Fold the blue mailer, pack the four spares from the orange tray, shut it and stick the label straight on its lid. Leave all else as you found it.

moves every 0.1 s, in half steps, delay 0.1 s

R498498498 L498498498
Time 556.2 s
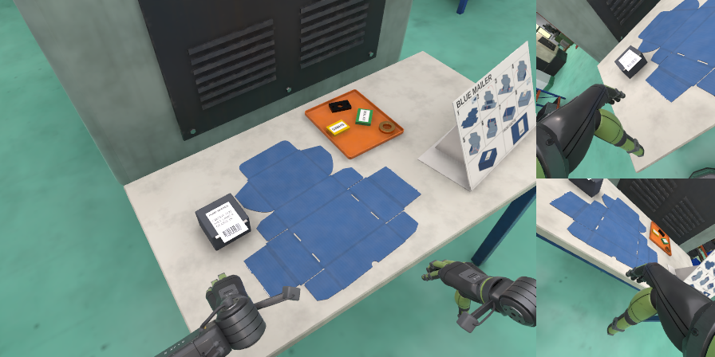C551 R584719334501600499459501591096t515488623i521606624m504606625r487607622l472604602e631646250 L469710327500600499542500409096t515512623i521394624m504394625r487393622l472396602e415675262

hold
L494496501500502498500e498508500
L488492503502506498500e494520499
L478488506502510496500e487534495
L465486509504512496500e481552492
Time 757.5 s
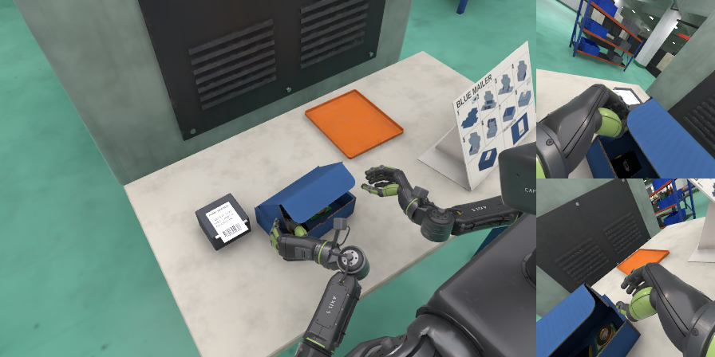C551 R556714417416536540539489591026t515528624i521570625m504567625r488565621l472566609e660703388 L493717385468534588595507532000t516462624i522447624m505449626r488445621l473451610e500719285

L502500498
R500498498500500500500i500499500
hold
hold
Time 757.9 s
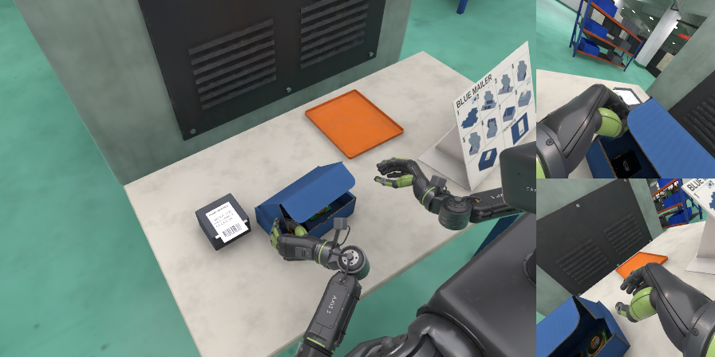C551 R562712420414536537536489593025t515527624i521567626m504567625r488567621l472569609e668695390 L493717385468534588595508532000t516462624i522447625m505449626r488445621l473451610e500718285

R496486500505488489500t500490501i500510500m500510500r500510500l500510500
R492472501508478481500t500478500i500521500m500520500r500517501l499521500
R488466501510472479500t500480500m500519500l500519500
R486466501512472477500r500513500l501510499
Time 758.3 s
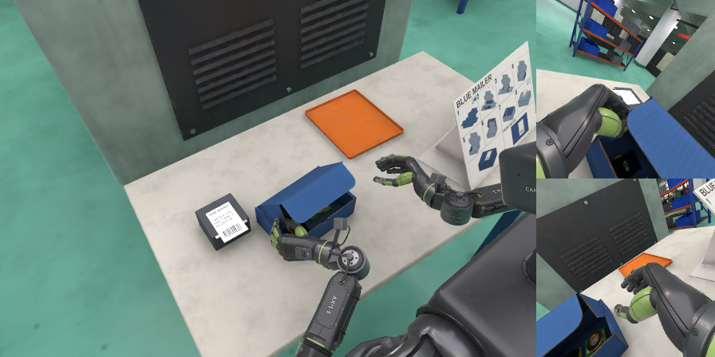C551 R561709420414541532527484595043t515518625i521576626m504577625r488576622l472580610e670691392 L493717385468534588595507532000t516462624i522447624m505449626r488445621l473451610e501718285

R486466501512472477500l501502499
R488466501510472477500
R488466501510472479500i500501500
R486466499512474479500
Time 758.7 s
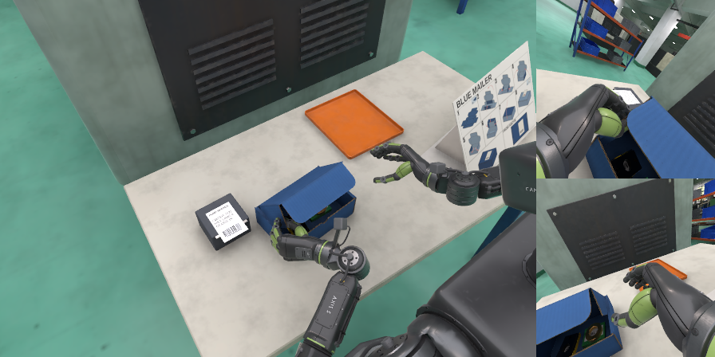C551 R559704420417552519507475597067t515506624i521588626m504588625r488588622l473589609e672681397 L493717385468534588595507532000t516462624i522447624m505449626r488445621l473451610e501718285

R486468499512474477500
R484468500510474477500
R482468500510474477500
R480468498510474477500
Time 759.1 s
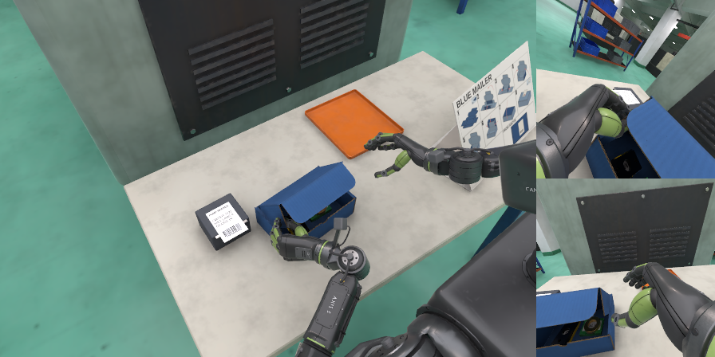C551 R555697420425566507480468592068t515505624i521588626m504588625r488589622l473587610e672673401 L493717385468534588595507532000t516462624i522447624m505449626r488445621l473451610e501718285

R476470496508474475500
R471474493505476473500
R465480491505478471500
R459486488503480470500
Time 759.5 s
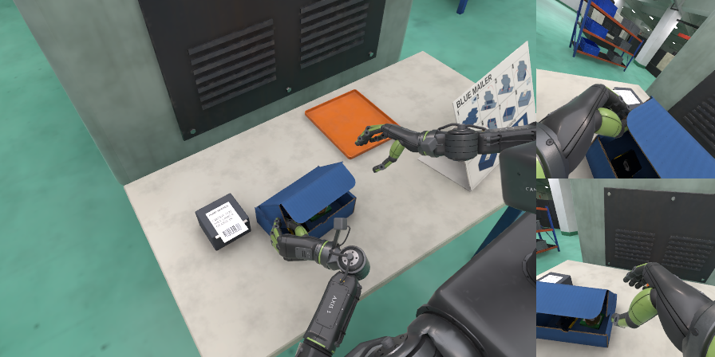C551 R551692420438579498457469585068t515505624i521588626m504588625r488589622l473587610e667667406 L493717385468534588595507532000t516462624i522447624m505449626r488445621l473451610e501718285

R450490485501482468500e418488542
R444494481499486466500e406484543
R438500480497488464500
R436502478497490464500l499504499
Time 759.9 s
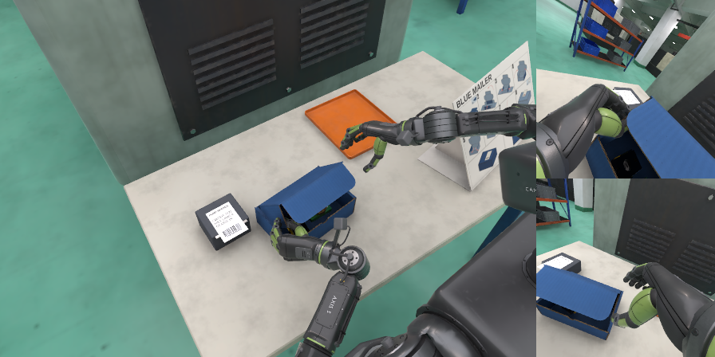C551 R541691417459591491440481578068t515505624i521588626m504588625r488589622l473587610e651665415 L493718385468534588595507532000t516462624i522447624m505449626r488445621l473451610e501719285

R434504478497490466500 Lt497489496i499510496
R436504478497490466500
R436506478497492464500
R435506476497492464500
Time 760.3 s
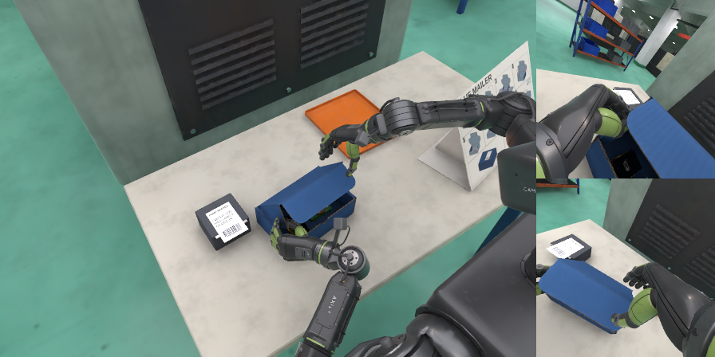C551 R528693413485598485432500573068t515505624i521588626m504588625r488589622l472590609e626661419 L493718385468534588595507532000t516462624i522447624m505449626r488445621l473451610e501719285

R439518476497492468500
R450532477497492472500
R472546481498494482500e450506485
R495548486e485514493
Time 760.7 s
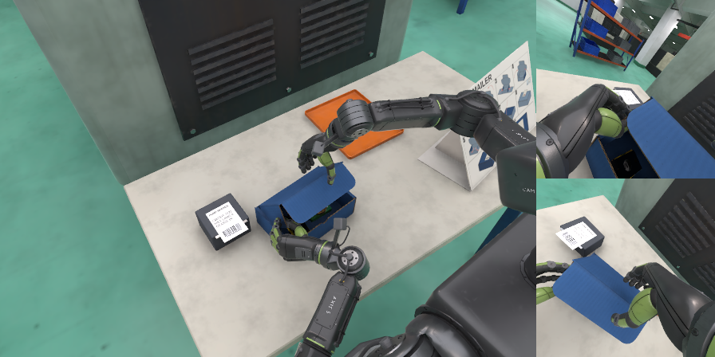C551 R516697408511598482430520568068t515505624i521588626m504588625r488589622l472591609e603658416 L493718385468534588595507532000t516462624i522448624m505449626r488445621l473451610e501719285

R505530493500500500500
R506510497
hold
hold
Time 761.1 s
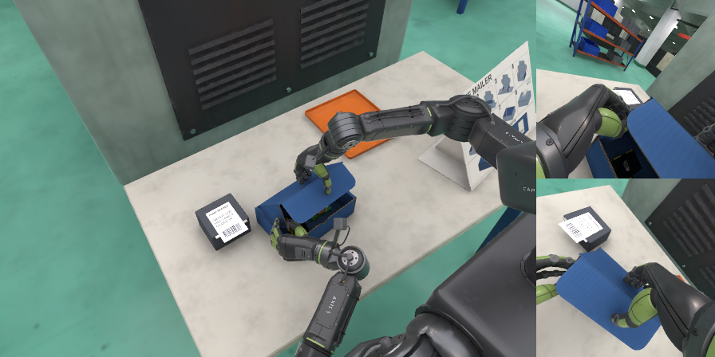C551 R515704406514597482430523567068t515505624i521588626m504588625r488589622l472591609e601660415 L493718385468534588595507532000t516462624i522448624m505449626r488445621l473451610e501719284

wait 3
R502500500
hold
R502498500
Rt499500501
hold
Rt500501500i500489500m500489500r500489500l500489500 Lt499494498i499505498m500501499
Rt500509500i500497500m500498500r500494500l500495500 Lt501500500i500501500m500501500
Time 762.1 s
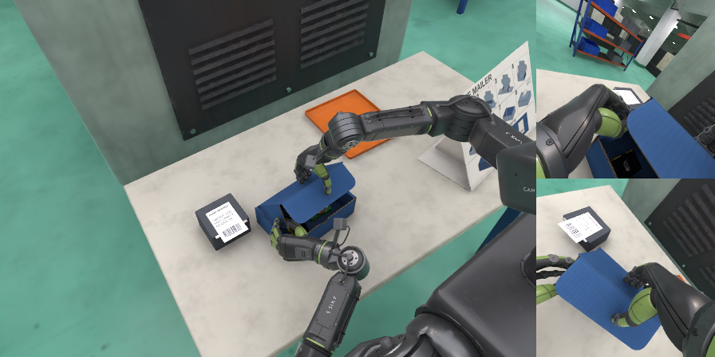C551 R516704406514597482430522567068t515505625i521588626m504588625r488589622l472591609e601660415 L493718385468534588595507532000t516462624i522448624m505449626r488445621l473451610e501719284

Lt500502500i500498500m500498500r500498500l500498500
Rt500510500i499500500m500501500r500499500l500501500 Lt500504500i500496500m500496500r500495500l500495500
Rt500506500i500497500m500498500r500498500l500498500 Lt499510500i500488501m500488500r500491500l500488500
Ri500495500r500497500l500497500 Lt499510500i500486500m500487499r500491501l499485500
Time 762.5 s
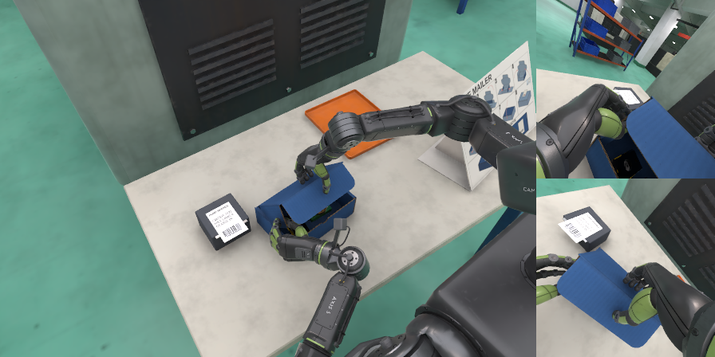C551 R516704406514597482430522568058t515512625i521585626m504585625r488582622l472584609e601660415 L493718385468534588595507531005t516466624i522445625m505446626r488441621l473448609e501719284

Rt500504500i500494500m500496500r500497500l500497500 Lt499506500i500491500m500489500r500493501l500489500
Rt500505499l500498500 Ll500493500
Rm500496499r500498500l500498500 Ll500495500
Rt500505499i500494499m500496499r500498500l500498500 Li499500501
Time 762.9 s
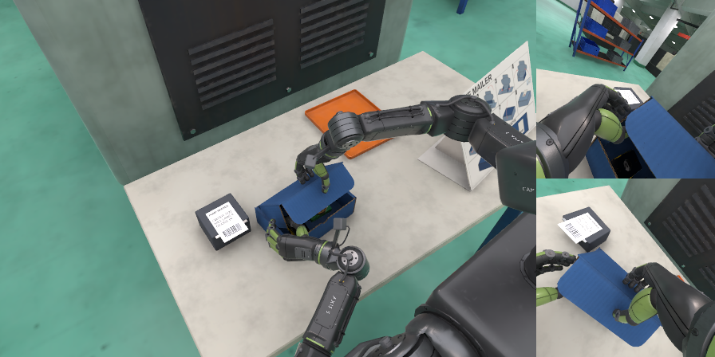C551 R515704406514597482430522568054t515514625i521583626m504583626r488579622l472581609e601660415 L493718385468534588595507531025t515473624i522433625m505434625r488433622l473434610e501719284

R504502498504500502500m500495499r500498500l500498500 L514498481498506500500
R504504496511500507500t500505500i500494500r500497500l500498500 L533496451498514502500m499500500
R505508493515500511500i500495500l500498500 L523490425498520504500e466482419
R505510493515500513500t500506500i500495500m500497500r500498500l500498500 L484482417498520504500e438456403
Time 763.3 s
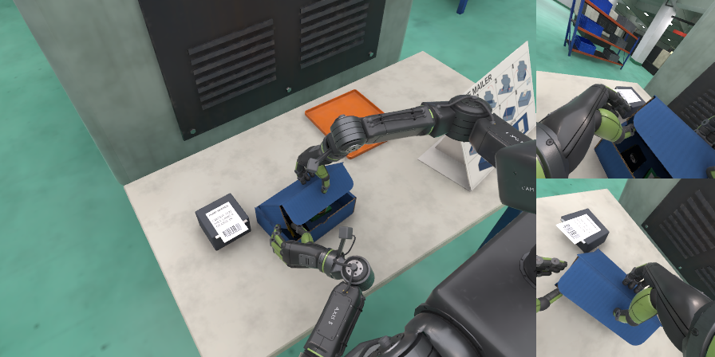C551 R515705406510599487429516569049t515516624i521580625m504580625r488576622l472578609e602660416 L497717379474535590597508525025t515474624i521433626m504433626r488433622l472431610e500719279

R505512493517500512500i500494499r500498500l500497500 L453478424497520506500e424434401
R506512495519500514500t500505499m500497500r500498500 L444476439495522511500e423418407
R506516495520500516500t500505499r500497500l500498500 L450478461493526515500
R505516493522500516500t500505499i500497500m500498500l500498500 L464482481494528519500
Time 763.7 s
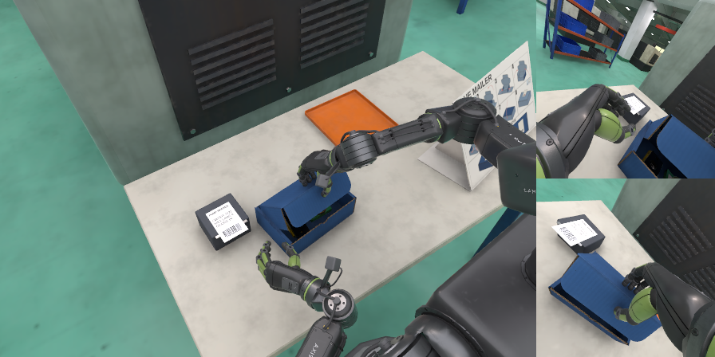C551 R516707406500600500428500570043t515518624i521577625m504576625r488574622l472575609e605662416 L488713364486537592599515509025t515473624i521433626m504433626r488433622l472431610e485706259

R507518493522500518500t500505500m500498500 L475484494494528523500
R507520493524500520500i500498500r500499500 L480486500492528525500
R508522495526500520500l500499500 L480486504492526523500
R508524495526500520500t501501500i500500501 L482488506492526523500
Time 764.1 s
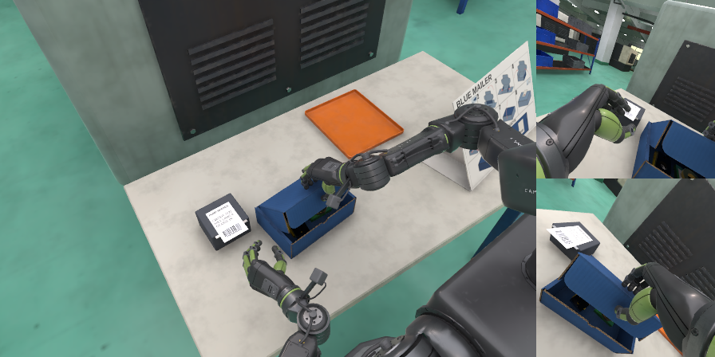C551 R517710405487598517430479568039t515520624i521574625m504574625r488572622l472574609e609667416 L483711363500541591594530487025t515473624i521433626m504433626r488433622l472431610e476691249

R506518495520500516500m500501500 L484488506492528523500
R504510498511500509500t500499500i500501500e502508498 L485488508492528523500
L485488508494528523500
L485488508494528523500
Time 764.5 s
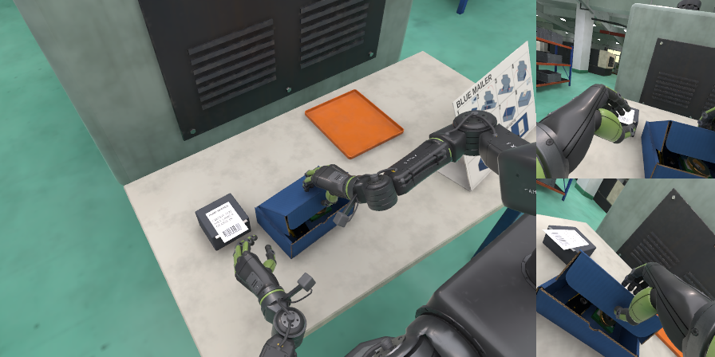C551 R517713404478593528432465565042t515519624i521576625m504575625r488571622l472573609e610672415 L479709364511547588583544466025t515473624i521433626m504433626r488433622l472431610e472680245

L488490505494520517500
Rt500501500 L496492500497510508500
hold
hold
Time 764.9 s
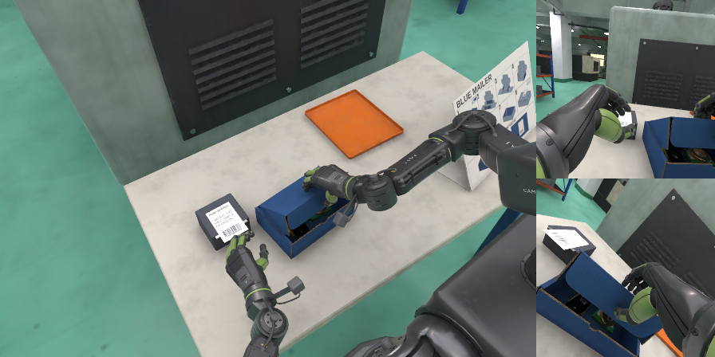C551 R517713404478593528432465565043t515518624i521576625m504575625r488571622l472573609e610671415 L477708365517551584574550455025t515473624i521433626m504433626r488433622l472431610e470675243

Rt500501500
R504502500502500502500
R508512495509500507500
R511524491517500512500t500501500
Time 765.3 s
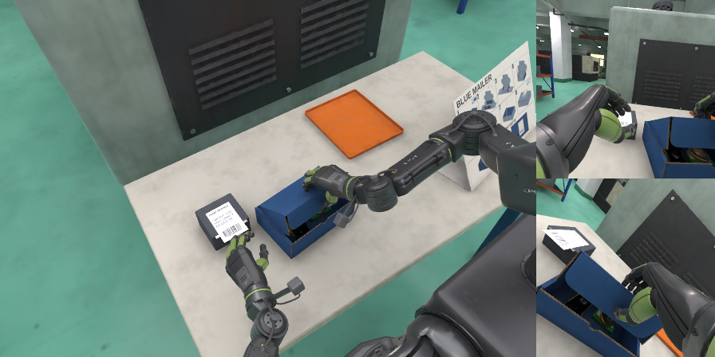C551 R517713404477593530433463564044t515517624i521577625m504575625r488571622l472573609e610671415 L477708365517551585574550455025t515473624i521433626m504433626r488433622l472431610e470674243

R513530489520500516500
R511530489520500516500
R511532489520500516500
R509530491519500514500 L502498502
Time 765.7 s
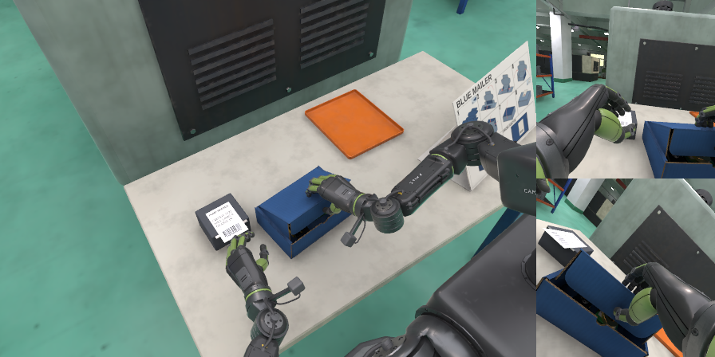C551 R519719402467585542438447558044t515517624i521577625m504575625r488571622l472573609e612678413 L477708365517551585574550455025t515473624i521433626m504433626r488433622l472431610e470674243

R506518495i500499500
R504506500504500504500
hold
hold
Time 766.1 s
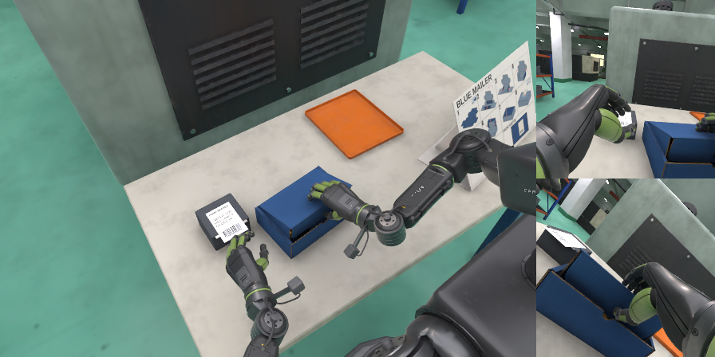C551 R519721401463579548441440554045t515516624i521577625m504576625r488571622l472573609e612683411 L477708365517551585574550455025t515473624i521433626m504433626r488433622l472431610e470675243

R501498492487500491500t500501500i500499500e490486505
R500494482476500482500i500499500
R498490474472500477500t500499500i500501500m500501500r500501500l500501500
R497494472472498477500t500497500i500503500m500502500r500503500l500504500
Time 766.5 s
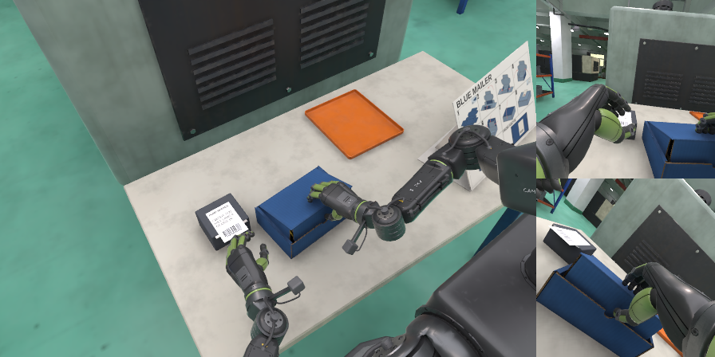C551 R519721400468585541438448559047t515515624i521578625m503577625r488572622l472573609e611681412 L477708365517551585574550455025t515473624i521433626m504433626r488433622l472431610e470675243

R500500478470498477500t500496500i500504500m500503500r500505500l500505500
R505506485470500477500
R505516491472500479500r500502500e492486503
R506524495474500480500
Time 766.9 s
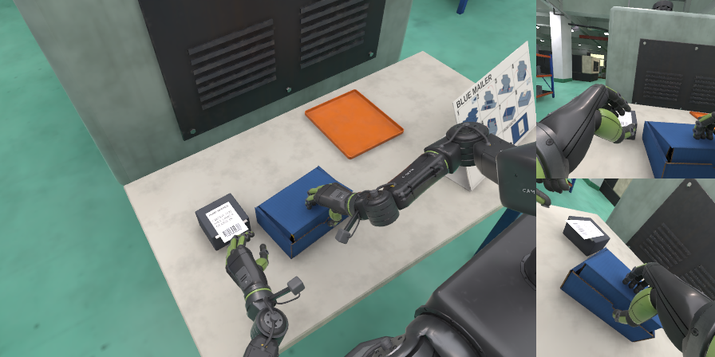C551 R520722394486597519430477568055t515512624i521583625m503583625r488576622l472578609e608678412 L477708365517551585574550455025t515473624i521433626m504433626r488433622l472431610e470675243

R504530498481500486500i500499500m501497500
R504532498489500493500m501496499
R504520498
R506512497498500498500i500499500
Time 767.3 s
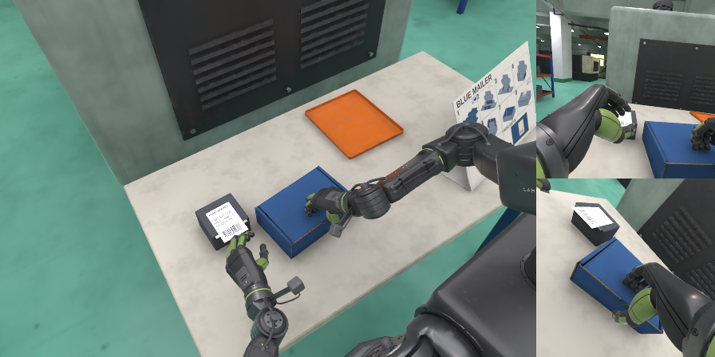C551 R520728394494600508429490569054t515512624i521582625m504581625r488577622l472578609e607678412 L477708365517551585574550455025t515473624i521433626m504433626r488433622l472431610e470675243

hold
hold
Rm500499501
Ri501497501 Lt500504501i500494501m500503497r500501499
Lt500515502i499481502m501516486r500511493l501505498
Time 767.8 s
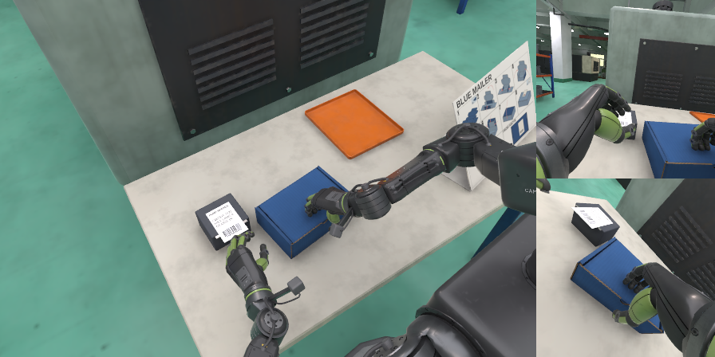C551 R520728393493599508429490569054t515512624i521582625m504579624r488577622l472578609e608678412 L477708365517551585574550455025t515474624i521433626m504434625r488433622l472431610e470675243

Rm499500501 Lt500529501i496469500m502523467r501523476l505521488
Rm499501501 Lt500533498i494469497m502517461r502526457l507530469
Ri501497500 Lt500525497i495480496m501507466r501513457l505522459
Li498491497r500503470l502509466
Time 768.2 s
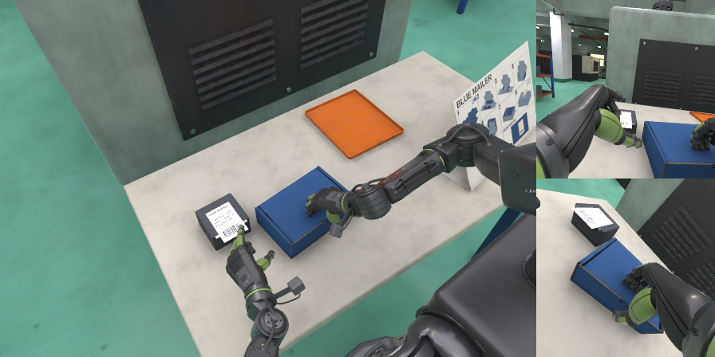C551 R520728393493599508429490569053t515512624i521582625m504579625r488577622l472578609e608678412 L477708365517551585574550455061t515504625i516400625m506456588r489460587l479458588e470675243

Ri502497500m499502501 Lm500500492r500499488l500501484
Lm500500497r501500495
R506508499t500496500i502501500m499507501r500507500l500507500 L502498500500500502500t500492502i500504501l500499496
R506484499t500492500i501506500m500513501r500514500l500514499 L500504502499496508500t500482502i500512501l500499496
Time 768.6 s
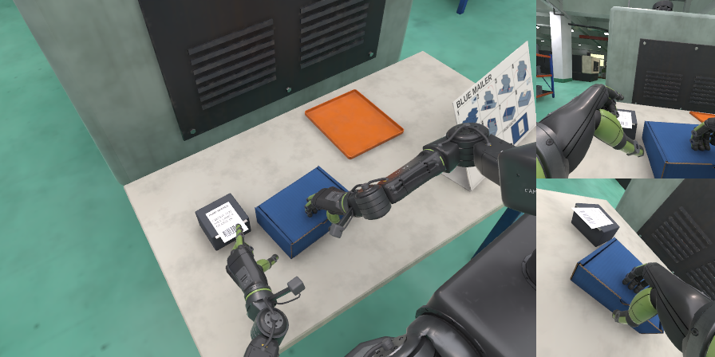C551 R520728393493599508429490569053t515512624i522582625m503579625r488577622l472578609e608678412 L477708365517551585574551455070t515512623i515397625m506456575r490460567l479462563e470675243

R506456503498498496500i501507500m500515501l500512499 L498510504498494516500i500511500
R506440516500488496500i499506500m501508500r500507499e510458519 L501512506496494520500t500489500i500508499
R511442527500478496500m501500500e526454522 L500512504496494522500t500490499i500508499
R516460537497472494500m500497500l501499500e540458520 L500512504496492522500t500489500i500512500
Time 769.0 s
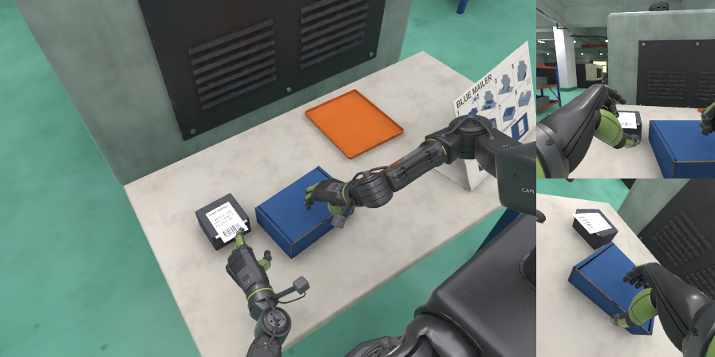C551 R521719395496600507424493565071t515504624i522589625m504593626r488590622l472592608e608674414 L476710366507554584569558457046t515494625i515410625m506456575r490460566l478461560e470677245

R516476541497470494500i499500500m500497500 L501512506496492522500t500488500i500513500
R514486545497468494500 L499514506496492522500t500489500i500512500
R514488545497468494500l500499501 L498516504496494522500t500491500i500512500e502516516
R514488545499468494500 L498514504496494520500t500492500i500505500
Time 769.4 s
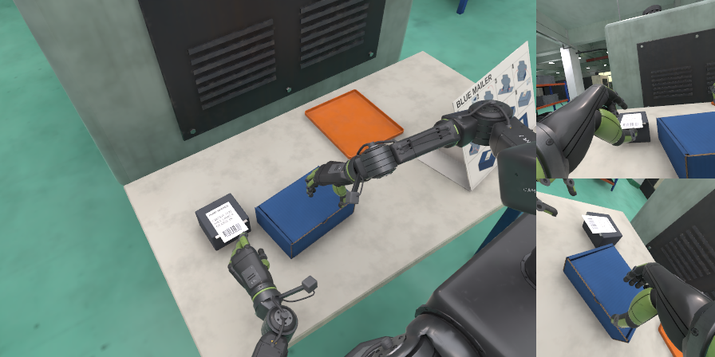C551 R524715404500600504411498546070t515504624i521589625m504590626r488590621l473591608e617666418 L475714367493556582561568459024t515480624i515425625m506457574r490460566l478461560e471682247

R514490543499468494500 L496512504496492520500t500498500i499505500
R514490543497468494500l500501500 L498514504496492522500t500497500
R514490543497468494500 L500514504496494522500t501494498i501509498m500500499r500500499l500500499
R514488545499468494500 L499514506496494522500t500498500i500502500m501500500r499500500l501500500
